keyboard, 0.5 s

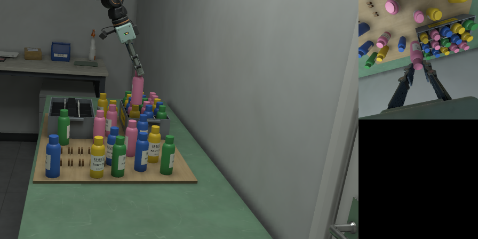R -126 301 1680, 41 90 10, -24 0 97, 28. Base. Camera 609, 3 28 96, 99 -11 0

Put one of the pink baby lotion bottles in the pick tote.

> a89 f1 w76 x28
